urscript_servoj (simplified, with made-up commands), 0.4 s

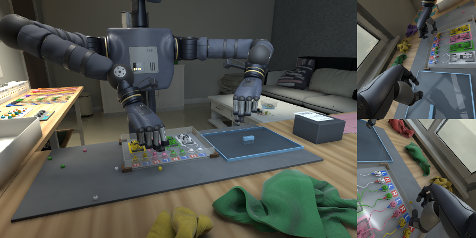R joints 101 31 -118 103 60 -42 61, 564 -58 58, -1 -1 -100, 87 48 -1, 12, tips 18 28 107, 18 66 108, 6 43 74, -10 40 66, -22 39 59. L joints 87 65 -91 106 95 -50 -12, 529 237 103, 0 0 -100, -64 77 0, 7, tips 15 -31 125, 16 -63 126, 6 -43 74, -10 -40 66, -21 -39 59. Torso joints 547. Base. Camera 1110 -147 324, -91 28 -30, 29 96 -2
right: servoj([1.7685, 0.5380, -2.0580, 1.7979, 1.0553, -0.7404, 1.0588])
right: rq_move(224)
right: set_thumb([0.018, 0.028, 0.107])
right: set_index([0.018, 0.066, 0.108])
right: set_middle([0.006, 0.043, 0.074])
right: set_ring([-0.010, 0.040, 0.066])
right: set_little([-0.022, 0.039, 0.059])
left: servoj([1.5172, 1.1357, -1.5936, 1.8493, 1.6601, -0.8724, -0.2085])
left: rq_move(236)
left: set_thumb([0.015, -0.031, 0.125])
left: set_index([0.016, -0.063, 0.126])
left: set_middle([0.006, -0.043, 0.074])
left: set_ring([-0.010, -0.040, 0.066])
left: set_little([-0.021, -0.039, 0.059])
set_torso([0.547])
set_base([0.000, 0.000, 0.0000])

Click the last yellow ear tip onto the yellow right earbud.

right: servoj([1.7428, 0.5317, -2.0592, 1.6074, 1.6398, -0.5246, 0.1188])
right: rq_move(222)
right: set_thumb([0.018, 0.028, 0.106])
left: servoj([1.5142, 1.1343, -1.5956, 1.8488, 1.6568, -0.8687, -0.2077])
left: set_thumb([0.014, -0.031, 0.125])
left: set_index([0.016, -0.062, 0.126])
left: set_middle([0.007, -0.043, 0.073])
set_torso([0.549])
set_base([0.000, 0.000, 0.0002])
